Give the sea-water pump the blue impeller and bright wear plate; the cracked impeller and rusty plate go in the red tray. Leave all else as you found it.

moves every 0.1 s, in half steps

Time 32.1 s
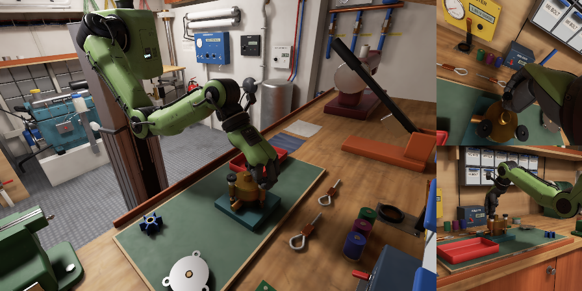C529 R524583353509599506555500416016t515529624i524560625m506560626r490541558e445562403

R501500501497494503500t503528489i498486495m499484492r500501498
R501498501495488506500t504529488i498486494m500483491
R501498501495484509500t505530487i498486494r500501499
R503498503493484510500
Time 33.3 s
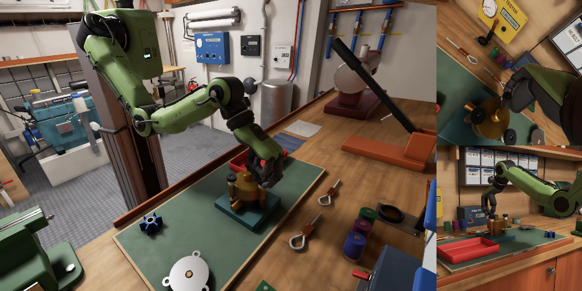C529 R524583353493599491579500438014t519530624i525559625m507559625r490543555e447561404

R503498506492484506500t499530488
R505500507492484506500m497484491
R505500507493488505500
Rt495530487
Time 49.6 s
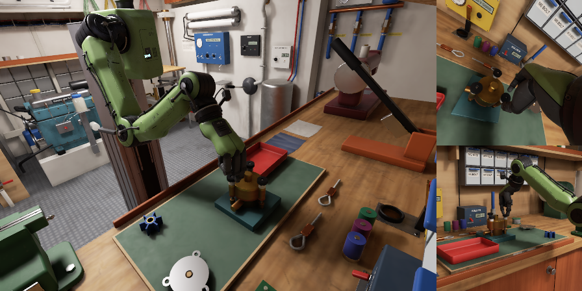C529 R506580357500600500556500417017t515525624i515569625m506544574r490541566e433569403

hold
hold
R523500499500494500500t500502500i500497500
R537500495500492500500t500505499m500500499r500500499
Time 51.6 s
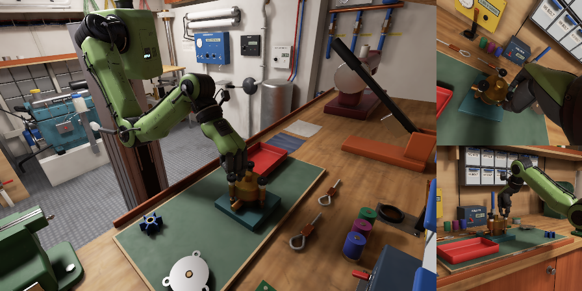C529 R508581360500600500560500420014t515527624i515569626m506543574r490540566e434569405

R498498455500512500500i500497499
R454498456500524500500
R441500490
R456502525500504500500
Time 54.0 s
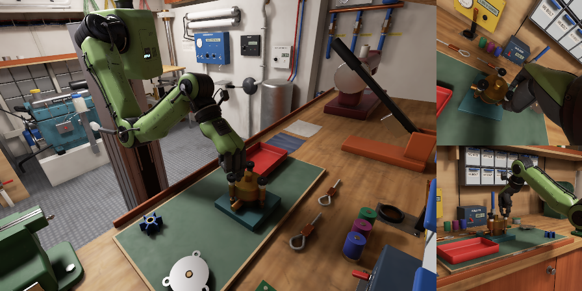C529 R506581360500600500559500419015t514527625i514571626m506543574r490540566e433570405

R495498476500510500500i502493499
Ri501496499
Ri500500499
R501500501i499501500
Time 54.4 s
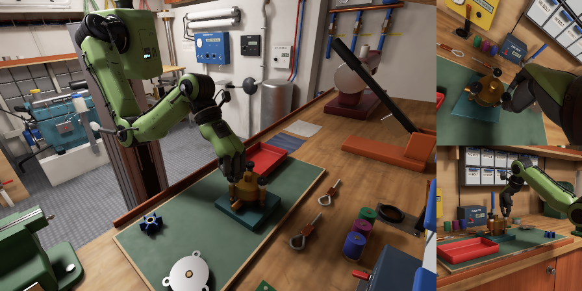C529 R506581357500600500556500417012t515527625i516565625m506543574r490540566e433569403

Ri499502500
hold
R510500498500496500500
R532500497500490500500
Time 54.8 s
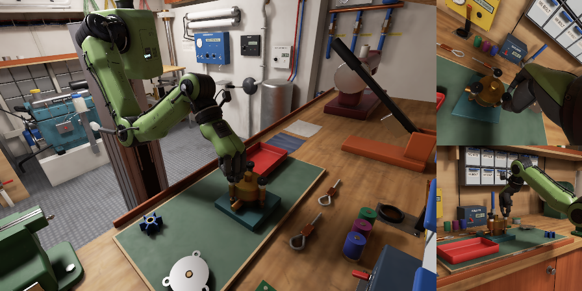C529 R506581357500600500557500418014t515526625i515567625m506543574r490540566e433569403

R525498487500496500500
R482498470500514500500t500503499
R451500477500520500500t500506499
R445500507t495509498
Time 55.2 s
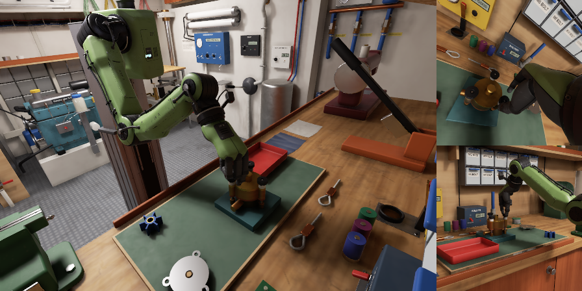C529 R507581355500600500553500415021t520519625i515567625m506543574r490540566e432568401

R476500535500494500500t495511498
R525502550500478500500t499502500
R555500531500478500500
R556500494t501498501i502492500
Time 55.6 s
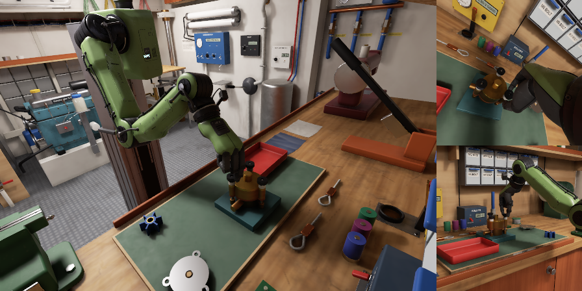C529 R507581361500600500560500420014t515529624i514571626m506543574r490540566e433570405

R521498462500506500500i501494499
R473500449500522500500t500499500i500498500
R445500471500522500500
R444502508t494503499
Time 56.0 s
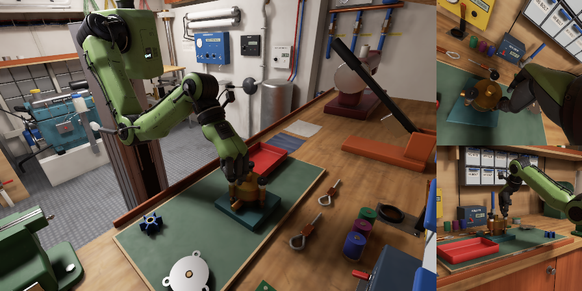C529 R505580355500600500552500415019t523520625i515566625m506543574r490540566e433568401

R476502535500494500500t491508499
R525502547500478500500
R554500530500476500500t499501500
R558500496500488500500
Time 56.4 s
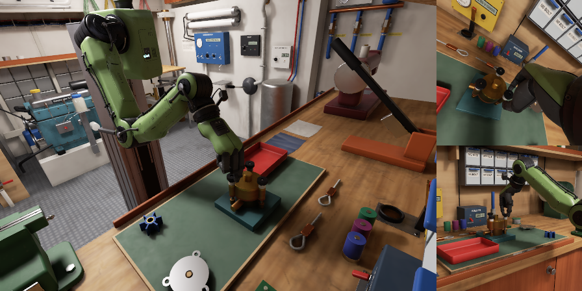C529 R506581360500600500560500420014t514528624i514571626m506543574r490540566e433570405

R522498463500506500500i501494499
R472498450500522500500i500499500
R445500471500522500500
R444502508t494503499
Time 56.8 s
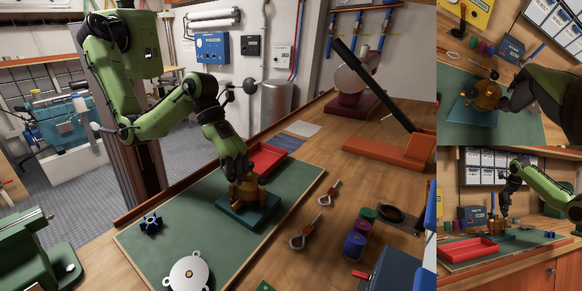C529 R505580355500600500552500415019t523521625i515567626m506543574r490540566e433568401

R476504535500494500500t491508499
R525502547500478500500t497503500
R554500530500478500500t499501500
R558500496t500499500
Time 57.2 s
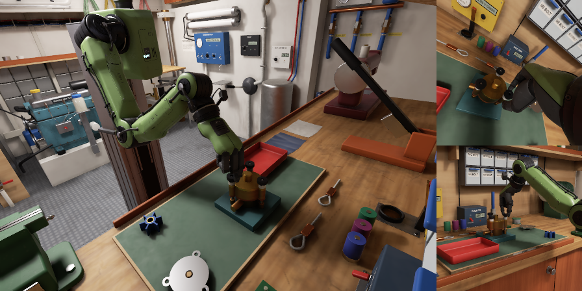C529 R506581360500600500560500420014t515528625i514571626m506543574r490540566e433570405

R522498463500506500500i501493499
R473498449500520500500i500498499
R445500471500522500500
R444502508t494504499i500501500
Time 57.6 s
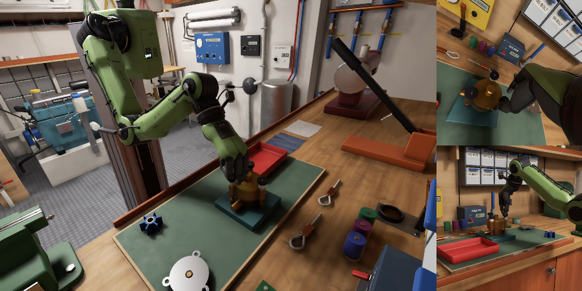C529 R505580354500600500552500415019t521520626i515565625m506543574r490540566e433568401

R478502536500494500500t494509498
R526502548500478500500t498503499
R554500530500476500500t499501500
R556500494500488500500
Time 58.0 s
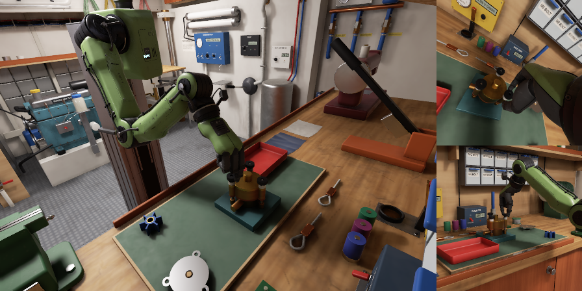C529 R506581360500600500560500420015t515528624i515571626m506543574r490540566e433570405

R522498463500506500500i501494499
R472498450500522500500i500498500
R445500471500522500500i499500500
R444502508t494503500
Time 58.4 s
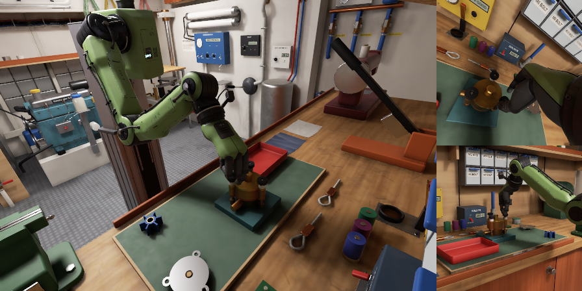C529 R505580355500600500552500415019t522521625i515566625m506543574r490540566e433568401

R478504536500494500500t493508499
R525502547500478500500t497503499
R543500531500480500500t498501500
R524500497500496500500t500499500i502492499
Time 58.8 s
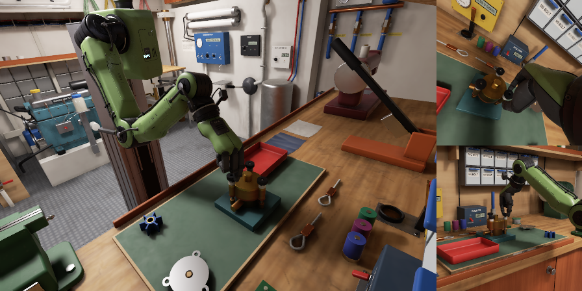C529 R506581360500600500559500419015t515528624i514572626m506543574r490540566e432570404

R499502477500508500500i501492499
R492504479i500497500
Ri500499500
Ri500501500
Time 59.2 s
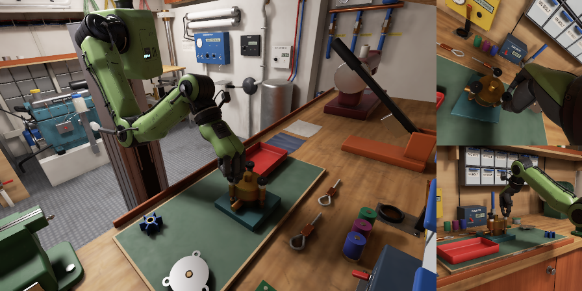C529 R505581357500600500556500417013t515527624i515566626m506543574r490540566e432569403

hold
R500500503
hold
Rt500505500i500495500
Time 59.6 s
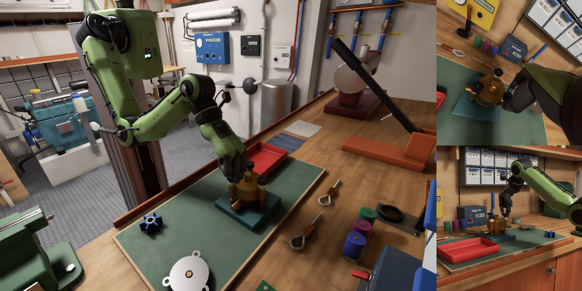C529 R506581358500600500556500417013t515527624i515566625m506543574r490540566e432569403

hold
Rt500505500i500494500
Rt500506498i501493498m500500499r500500499
R500502500t501514496i502486495m500500497r500500497
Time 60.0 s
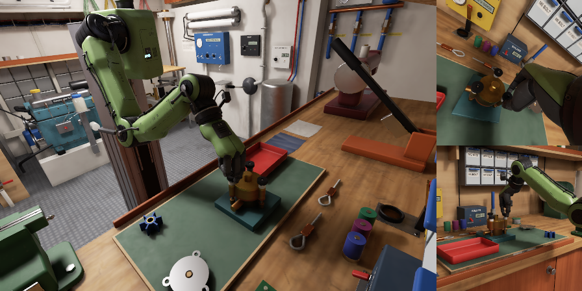C529 R506581358500600500556500417009t515529625i515564626m506543574r490540566e432569403

Rt502520493i504480492
R500500500m500500497r500500497
Rt502521493i503481493m500500497r500500497
Rm500500497r500500497
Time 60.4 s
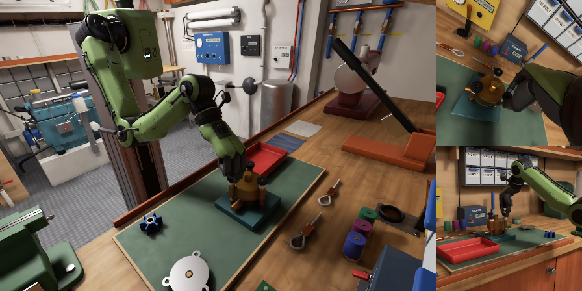C529 R506581357500600500556500417008t515530624i516563625m506543570r490540562e432569403

Rm500500497r500500497
hold
R500498500499498501500m500500497r500501497
R501496501497492506500
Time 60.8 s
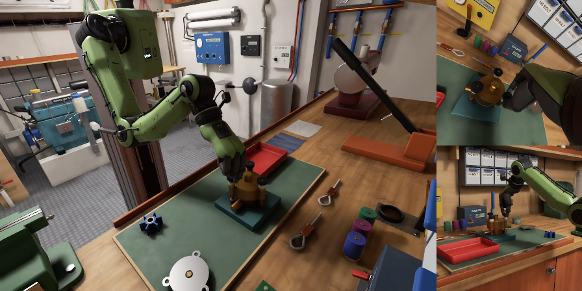C529 R506581357500600499557500418008t515530624i515563625m507544567r490541558e432569403

R503494503495484509500m500500497r500501498
R503494503489476512500
R503492503488470513500m500501498r500501499
R503492506485468513500
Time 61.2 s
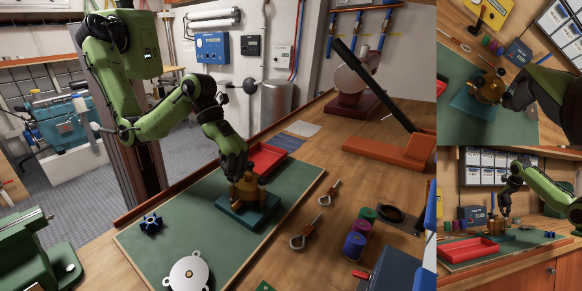C529 R506581357492599493569500428008t517530624i515563625m507544564r490542556e434569403

R503496506485468513500
R502502504485470513500
R500500503488476510500
R500496503
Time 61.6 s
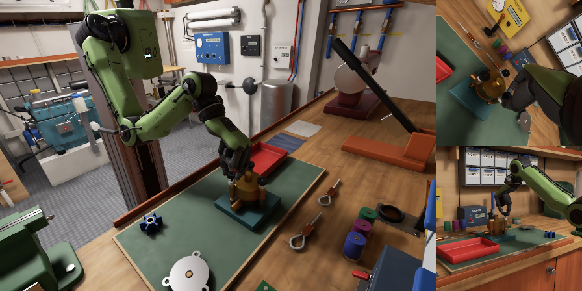C529 R506580358486597480583500444008t516530624i515563625m507545563r490542556e434569404

hold
hold
R500500500500500500500
hold
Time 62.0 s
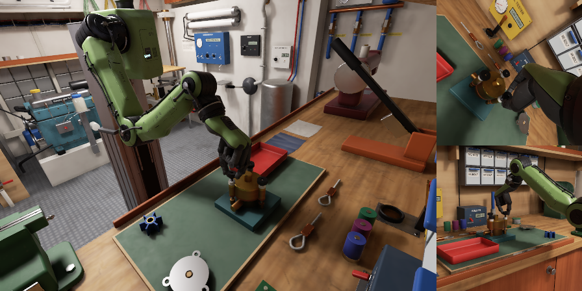C529 R506580358486597479584500445008t516530624i515563625m507545563r490542556e434569404

hold
R500486500t499520493r500501500
R498474496500502500500
R487474475499510499500
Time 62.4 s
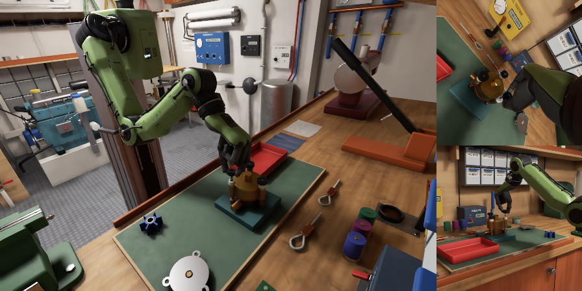C529 R506577357486597479583500445008t515530624i515563625m507545563r490543556e435568404

R476490452499520499500
R472530445499520499500
R475568453500514500500t503520493
R481592467
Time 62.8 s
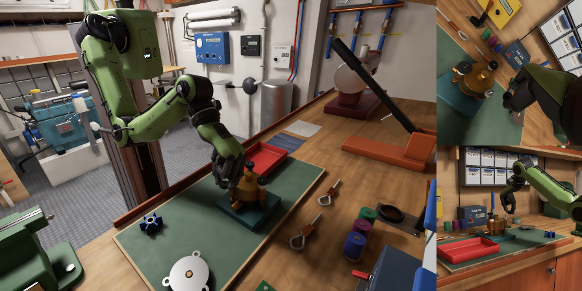C529 R501582348484597481576499435008t514530624i515563625m507545563r490543556e430568399

R489594476
R494592486500498500500
R494582492500496500500
R496562496
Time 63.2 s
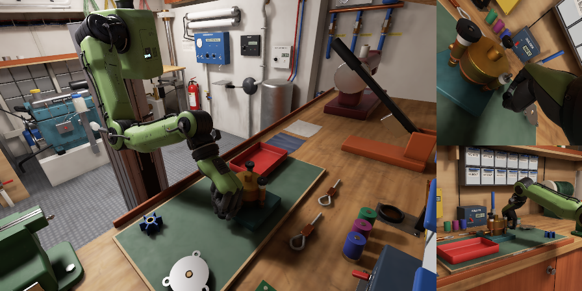C529 R499601344483597481576500435008t515530624i515563625m507545563r490543556e425571402

R499538499
R501518501
R500506503500500500500
hold
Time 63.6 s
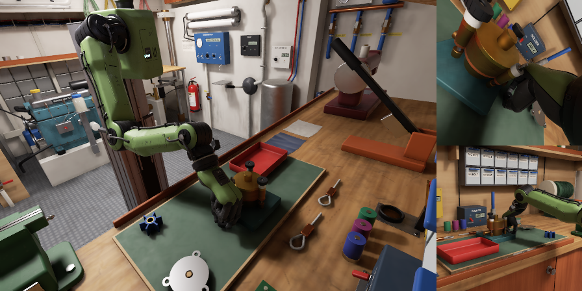C529 R499606344484597481577500436008t515530624i515563625m507545563r490543556e424572403

hold
Rt502515495i503485495
R500500500t501505499i501495499
Rt500499500i500501500
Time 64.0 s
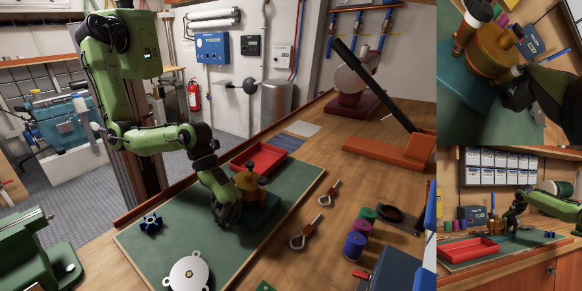C529 R499606344484597481577500436009t515530624i516564625m507545563r490543556e424572403

Rt500498500i499502500
Rt500497500i500503500
Rt500496500i500503500
Ri500503500
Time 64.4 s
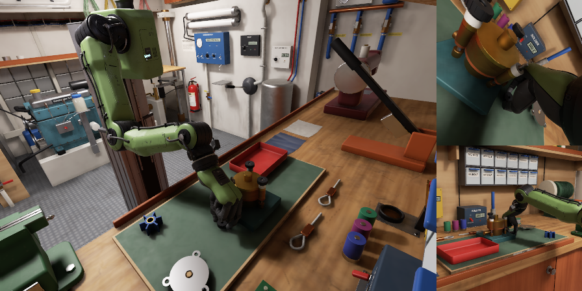C529 R499606344484597481577500436013t515527624i515566625m507545563r490543556e424572403

Ri500503500
Ri500503500
hold
R500496500
R500478500
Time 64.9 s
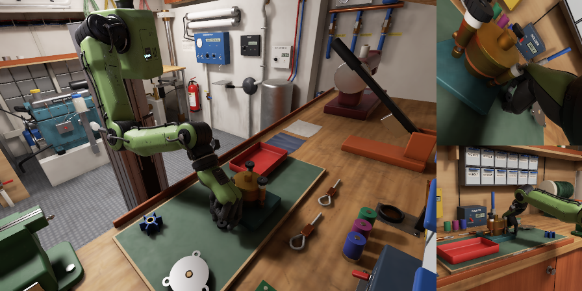C529 R499606344484597481577500436017t514525624i515570625m507545563r490543556e424572403

R503456500499500501500m500499503r500499502
R507436504500504500500m500500506r500498506
R513424506503506497500i500499500m500499507r500497507
R520414508503508494500m500500506r500498506
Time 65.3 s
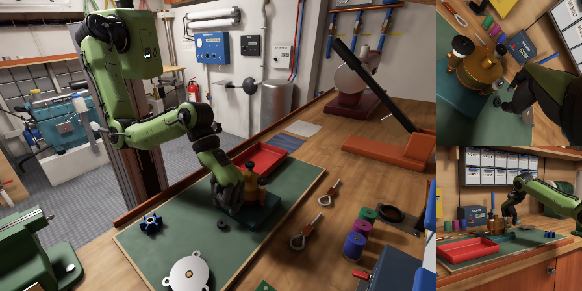C529 R501592345484597481575499433017t514525624i515569625m507543570r490540563e427570400

R527412509505506494500m500500502r500499504
R537416512508506494500m500500502
R549428517511506491500m499500502
R565456524514504488500
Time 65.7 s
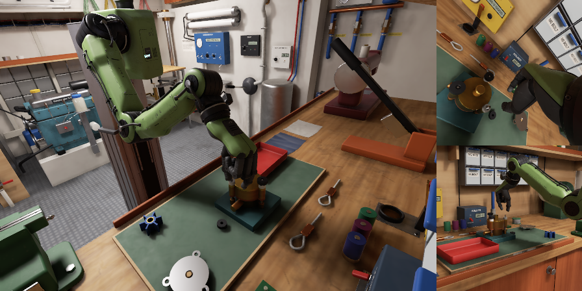C529 R510576348490599488571499430016t514525624i515569625m506543573r490540565e437564398

R575482528515504487500m500500502
R571500526515504487500
R558504520512504490500
R533504511
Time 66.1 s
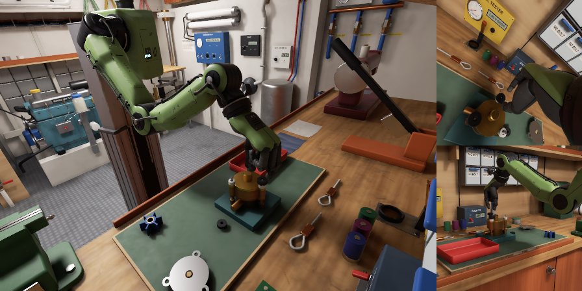C529 R522575353497600497570500428016t514525624i515569625m507543574r490540565e448559402

hold
hold
hold
hold
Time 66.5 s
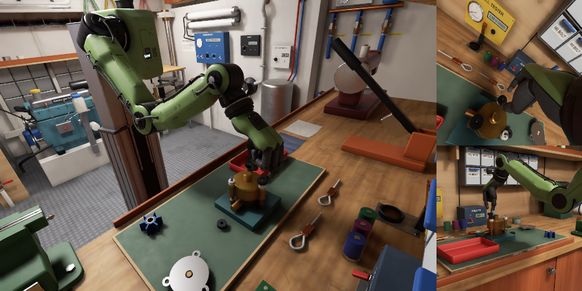C529 R524575353498600498570500428016t514525624i515569625m507543574r490540565e449558402

R500514500
R497528500
R497532500500500500500
R500524500
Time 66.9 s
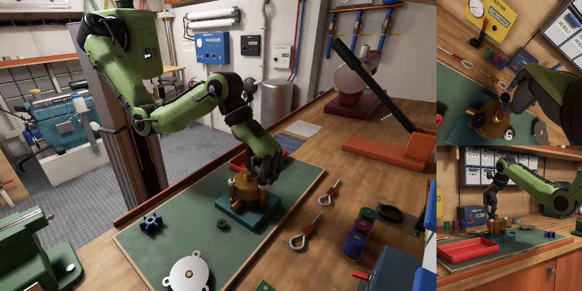C529 R524580353498600498570500428016t514525624i515569625m507543574r490540565e447560403

R501512501
hold
hold
hold
R521500500500494500500t501501500i500499500
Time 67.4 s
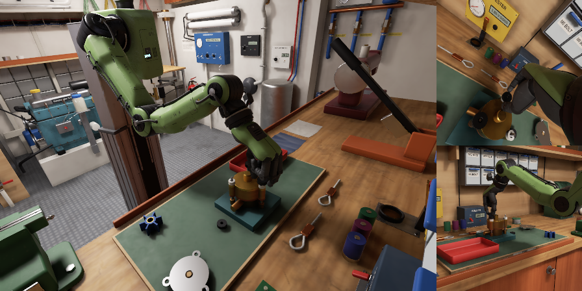C529 R524581353498600498570500428016t514525624i515569625m507543574r490540565e447561403

R535500500500492500500t501506499i500494499m500500499r500501499
R510498480500502500500t501501500i500499500m499500500r500500501
R470498462499516499500t500507499i500496499m500500499r500500499
R448500480499516499500t499513497i501494498m500500497r500500497
